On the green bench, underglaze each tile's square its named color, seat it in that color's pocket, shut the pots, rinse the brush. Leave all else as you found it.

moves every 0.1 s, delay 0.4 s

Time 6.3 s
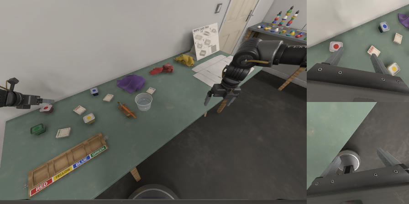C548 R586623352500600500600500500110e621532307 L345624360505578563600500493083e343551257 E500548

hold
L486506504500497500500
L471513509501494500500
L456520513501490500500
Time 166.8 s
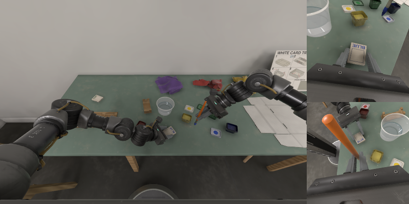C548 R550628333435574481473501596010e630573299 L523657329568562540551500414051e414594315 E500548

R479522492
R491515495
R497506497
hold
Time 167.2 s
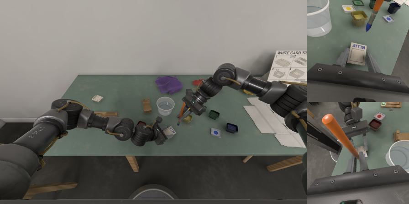C548 R529631332441573466450501587010e613573312 L523657329568561540551500414051e414594315 E500548

hold
hold
hold
hold
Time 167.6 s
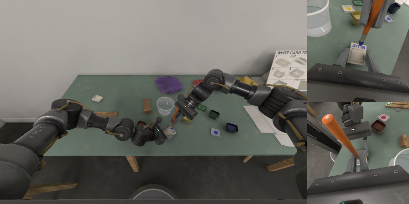C548 R525636330441573465449500586010e611576313 L523657329568562540551500414051e414594315 E500548

R500500500
hold
hold
hold
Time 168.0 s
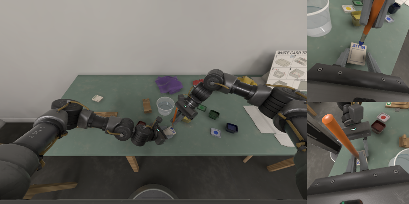C548 R525636330441573465449500586010e611576313 L523657329568562540551500414051e414594315 E500548

hold
hold
hold
hold
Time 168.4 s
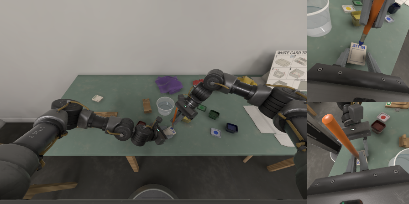C548 R525636330441573465449500586010e611576313 L523657329568561540551500414051e414594315 E500548

hold
hold
hold
hold
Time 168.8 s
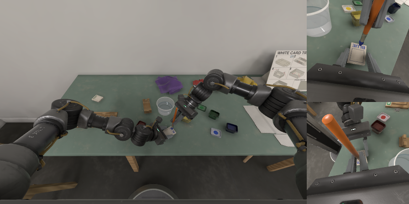C548 R525636330441573465449500586010e611576313 L523657329568562540551500414051e414594315 E500548

hold
R488502498501500499500
R477505497
R472507496
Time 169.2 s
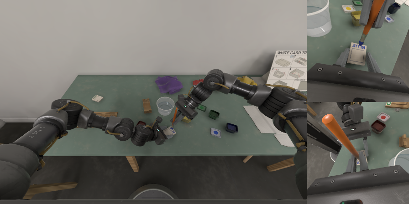C548 R525636330441573465449500586010e611576313 L523657329568562540551500414051e414594315 E500548

R477508498
R486508499
R496507499
R504504493
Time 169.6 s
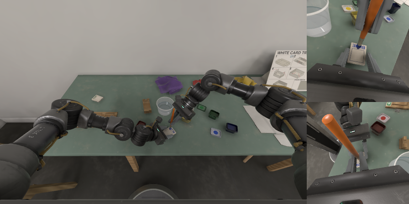C548 R519637330442574466449500586010e606578315 L523657329568562540551500414051e414594315 E500548

R509502486
R512502480
R512502480
R508502487
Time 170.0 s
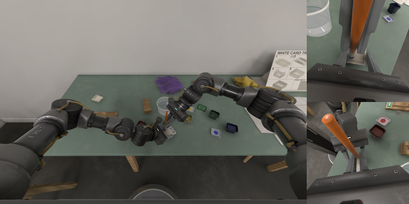C548 R515640329442574466449500586010e604580315 L523657329568561540551500414051e414594315 E500548

R503502495
R497502505
R492502513
R489502519
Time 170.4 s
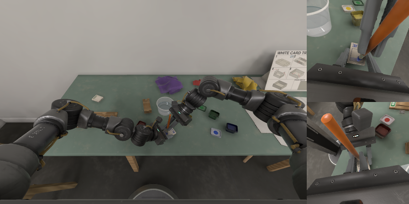C548 R519640323441574467450499586010e610582311 L523657329568562540550500414051e414594315 E500548

R489502519
R492502512
R497502504
R504502494
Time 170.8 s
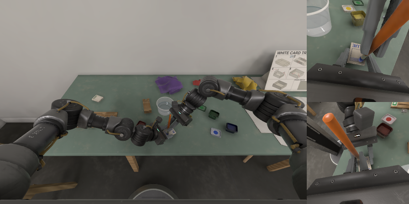C548 R517640326442574465449501586010e605581314 L523657330568562540551500414051e414594316 E500548

R509502487
R512502481
R512502481
R511502489
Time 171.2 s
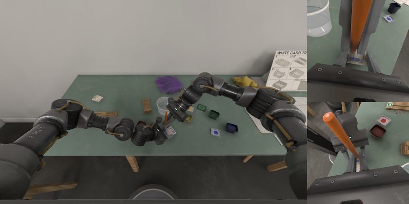C548 R515640329442574465449501586010e604580315 L523657330568562540551500414051e414594315 E500548

R509502499
R506502503
R504502502
hold
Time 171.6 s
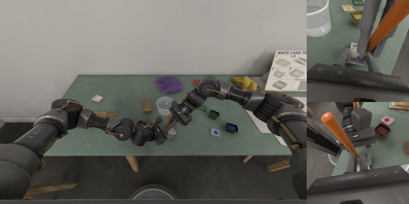C548 R518640323441574467450499586010e610582311 L523657329568562540550500414051e414594315 E500548

hold
hold
hold
R498502506
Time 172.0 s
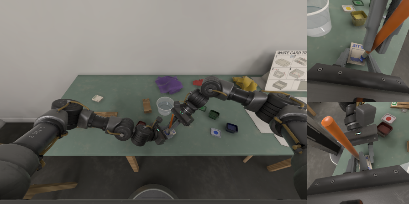C548 R520640324441573465449500586010e610581311 L523657329568562540551500414051e414594315 E500548

R494502513
R490502518
R489502518
R493502512
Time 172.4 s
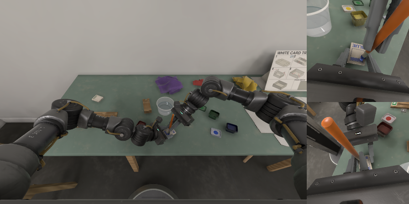C548 R520640324441573465449500586010e610581312 L523657329568562540551500414051e414594315 E500548

R498502505
R504502495
R509502487e515501492
R512502481e519500490
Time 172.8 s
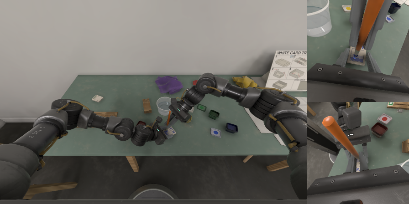C548 R517640330442574465449501586010e604580315 L523657330568562540551500414051e414594315 E500548

R512502480e517502490
R508502486
R503502494
R497502505
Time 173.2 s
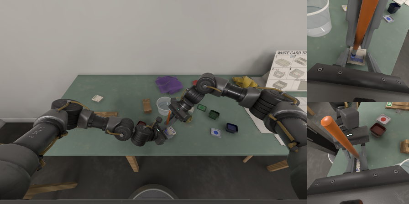C548 R518640327442574466449499586010e608580313 L523657329568562540550500414051e414594315 E500548

R492502513
R489502519
R489502519
R497502514
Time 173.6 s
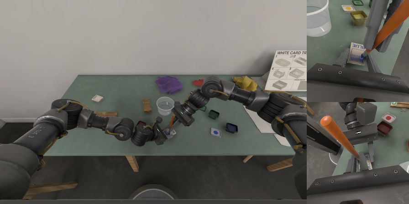C548 R521640324441574466449499586010e610580312 L523657329568562540550500414051e414594315 E500548

R505502507
R510502497
R512502489
R513502482
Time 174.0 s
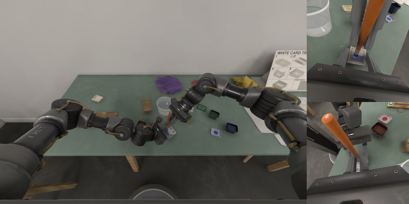C548 R517640330442574465449501586010e604579315 L523657330568562540551500414051e414594315 E500548

R512502481
R508502487
R503502495
R497502505
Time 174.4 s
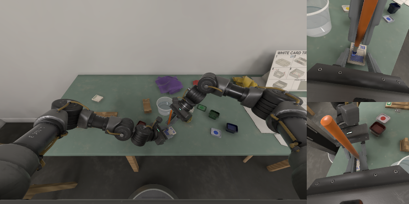C548 R520640328441574466450499586010e609580312 L523657329568561540550500414051e414594315 E500548

R492502513
R488502519
R489502519
R493502512
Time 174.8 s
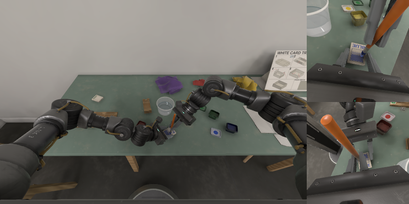C548 R522640325442574466449500586010e611580312 L523657329568562540550500414051e414594315 E500548

R498502504
R504502494
R508502487
R512502481
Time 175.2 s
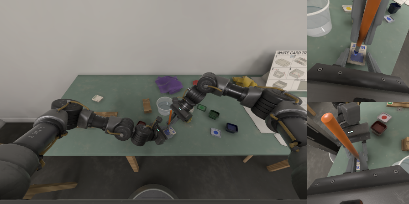C548 R519640331442574465449501586010e605579315 L523657330568562540551500414051e414594315 E500548

R512502480
R511501490
R509501500
R502502510
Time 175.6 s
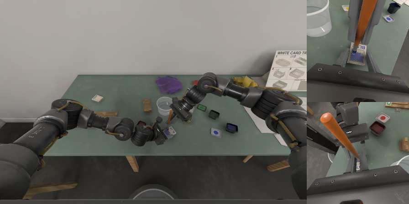C548 R520640328441574466449499586010e609580312 L523657329568562540550500414051e414594315 E500548

R495502515
R490502518
R490502518
R493502512
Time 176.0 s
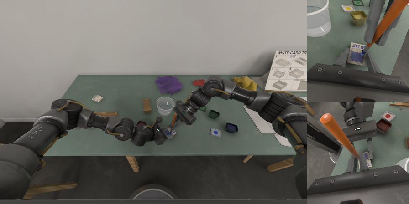C548 R524640326441573465449500586010e611580311 L523657330568561540551500414051e414594315 E500548

R498502505
R504502494
R509502487
R512502481
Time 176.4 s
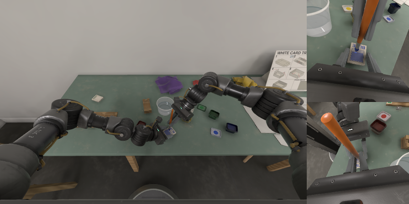C548 R521640332442574465449501586010e605578315 L523657330568562540551500414051e414594315 E500548

R512502480
R508501486
R503501495
R496501506
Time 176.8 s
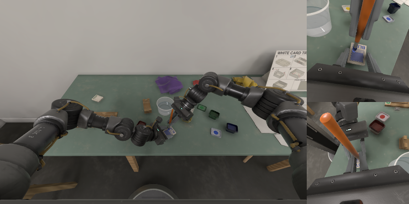C548 R522640330441574466449499586010e610580312 L523657329568561540550500414051e414594315 E500548

R492501514
R489502519
R489501518
R492501512
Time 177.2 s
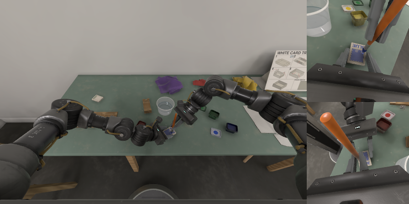C548 R524640326442574466449500586010e611580311 L523657329568562540550500414051e414594315 E500548

hold
R501496500
R504491498
R512487496
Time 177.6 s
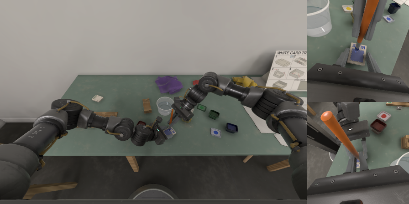C548 R521640332442574465449501586010e605579315 L523657330568561540551500414051e414594315 E500548

R518488495
R514493496
hold
hold
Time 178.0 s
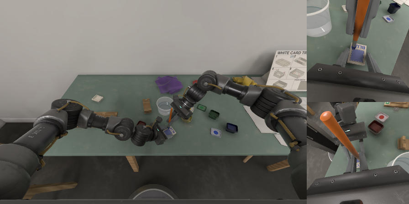C548 R521638332442574466449500586010e607577314 L523657329568561540550500414051e414594315 E500548

L499500500
hold
hold
hold
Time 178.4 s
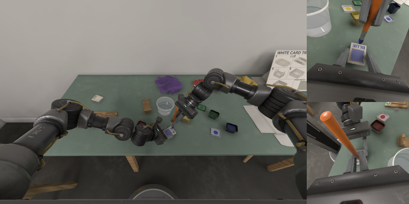C548 R525636331442574466449500586010e610576313 L523657329568562540551500414051e414594315 E500548

R508488504e506484501 L495489497
R514476510500501500500e511471500 L489478495
R515464520501508500500e515470498 L481472495500498500500
R509460527500515500500 L473473496500495500500
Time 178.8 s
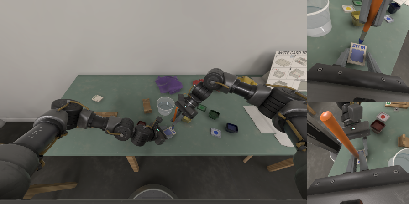C548 R526636331442574466449500586010e610576313 L523657329568561540551500414051e414594315 E500548

R499462534500524500500 L457477501500490500500e464483494
R490470538500530500500 L443481505500486500500e454485487
R485479540500533500500 L433483507500483500500
R485487540500534500500 L430484507500481500500
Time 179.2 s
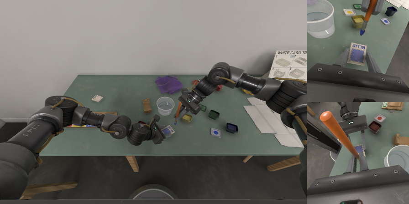C548 R530625336440574470455500590010e616566312 L517649328567562541552500415051e407588316 E500548

R486497540501535500500 L429487507500481500500
R487504539501534500500 L430490507500481500500e448493463
R489510537501532500500 L430492508500481500500
R491513533500528500500 L429494508500481500500
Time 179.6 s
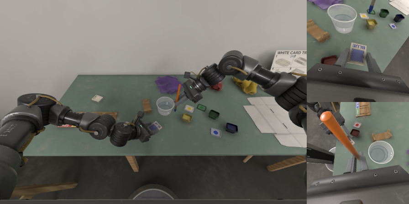C548 R527614352433574496495500600010e617566311 L494641329558562554568500427051e386583308 E500548

R494510520500518500500 L428497507500481500500
R498504507 L428500506500481501500
L429502506500481501500e469491454
L430504506500481500500e474489457
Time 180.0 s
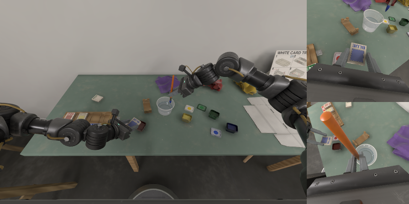C548 R522616367439574527540500592010e612571313 L465637332541562567585499448051e366580292 E500548

L430507506501481500500e479488462
L430509505500481501500
L439508504500484501500
L452506503500487500500
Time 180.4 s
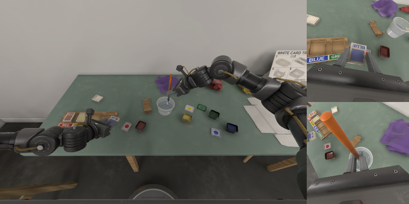C548 R521617371442574533550500587010e612572313 L436637335522562575596500472051e352576272 E500548

L474504502500493500500
L491501501
hold
hold
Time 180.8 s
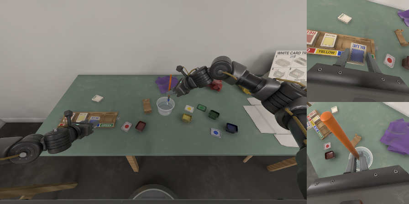C548 R521618371442574533550500587010e612572313 L410641337503562578600500496051e346571261 E500548

hold
hold
hold
L501500500
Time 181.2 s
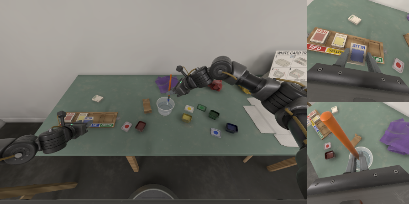C548 R521618371442574533549500587010e612572313 L405641337500562578600500500051e346571259 E500548

hold
hold
hold
R493510504 L501505510500499501500
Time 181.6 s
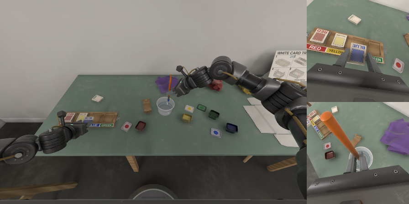C548 R521618371442574533549500587010e612572313 L405641337500562578600500500051e346571260 E500548

R488521507 L501512521499499502500
R489535506 L501517531497499503500
R496542504 L500519534497499504500
R501542501 L501516529498499504500
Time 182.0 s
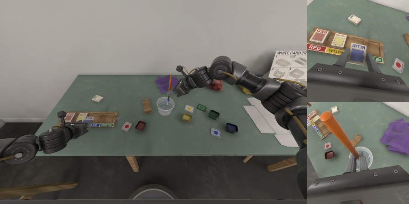C548 R521618371442574533549500587010e611573314 L405642337500562578600500500051e346572261 E500548

R500536500 L502514521498500503500
R489522505 L500512511
R480510508 L500512504
R487502491 L501508503e504503506
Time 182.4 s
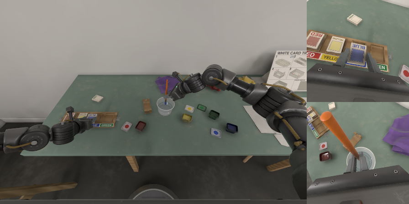C548 R518632373442575533549500587010e607582313 L406649349496565576600505501051e352574272 E500548

R504500473 L504503504e504500508
R526499478 L505500504502500498500
R537499499 L505500501503500496500
R523500524500500500500 L502502501504500495500
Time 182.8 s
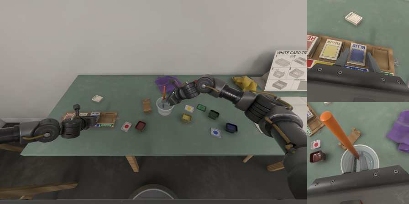C548 R512641375442574533549500587010e602586314 L406654354495566575600507501051e354576276 E500548

R500501535 L502503501503500495500
R476500523 L502503500
R466500501 L501502499501500498500
R479501477 L501500499
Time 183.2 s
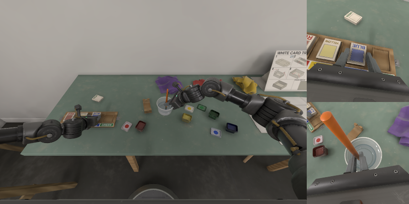C548 R522640370442574533550500587010e610586310 L406654355497564577600504501051e354577276 E500548

R502500465e518504489
R524499478 L500499499
R534499500
R522500524 L501500499
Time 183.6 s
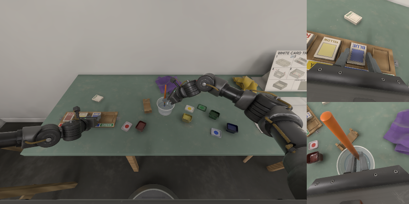C548 R513640375442574533550499587010e603586313 L407655354499562579600500501051e354578274 E500548

R500500534
R475500521
R465500499
R478500476
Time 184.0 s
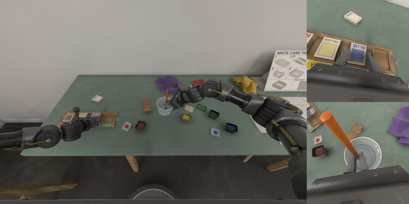C548 R522640370442574534550499587010e610586310 L406655355499562579600500501051e353578275 E500548

R501500465
R525500478e529500485
R535499500
R522499524
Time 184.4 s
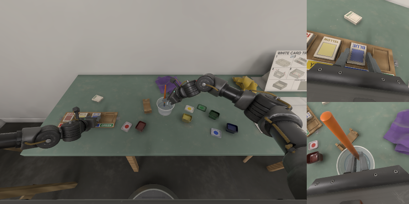C548 R513641375442574533550499587010e602586313 L406655354499562578600500501051e354578274 E500548

R500500534
R476500522
R466500500
R478500476
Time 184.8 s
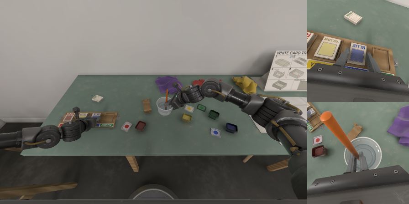C548 R522640370442574534550499587010e610586310 L406655354499562579600500501051e353578275 E500548

R501499465
R525500478
R534500500e525494489
R521500524
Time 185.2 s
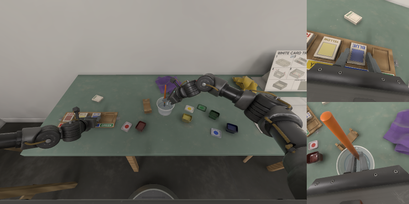C548 R513641375442574533550499587010e603586313 L406655354499562578600500501051e354578274 E500548

R500499535
R476500522
R467500501
R484498486
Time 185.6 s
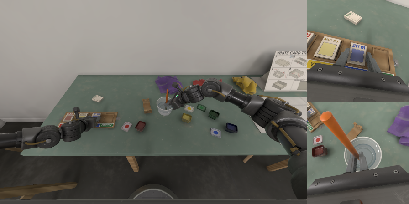C548 R522640370442574534550499587010e610585310 L406655354499562578600500501051e353578274 E500548

R509496484
R517497490
R508499496
hold
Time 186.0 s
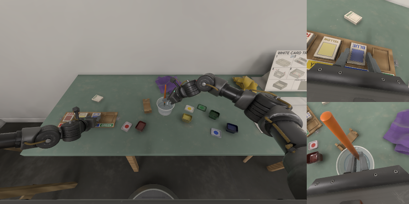C548 R514640376442574533549499587010e602586314 L406655354499562578600500501051e354578274 E500548

hold
hold
L500500500500500500515
hold
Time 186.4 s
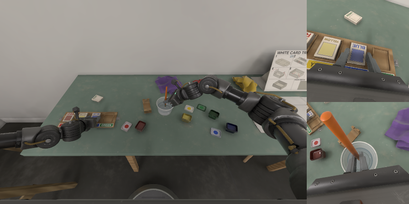C548 R517639373442574534550499587010e606586312 L406655354499562578600500501051e353578274 E500548

hold
hold
hold
hold
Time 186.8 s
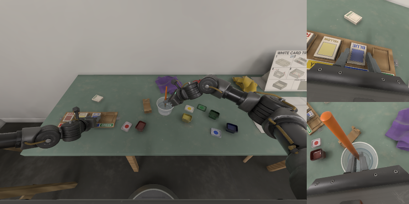C548 R517639373442574534550499587010e606586312 L406655354499562578600500501051e353578274 E500548

R500498499 L500497500
R500486500 L500486499500499500500
R500474500 L500476499500496500509
R501468500 L498477510500489500500
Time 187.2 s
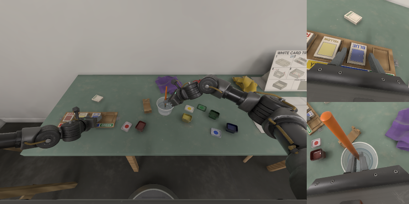C548 R517639373442574534550499587010e606586312 L406655354499562578600500501066e354578274 E500548

R500469499e503478506 L497485522500482500500
R501472500e503479505 L496490530500478501500
R502473501 L496493533500477501500
R503474500 L495495532501477501500
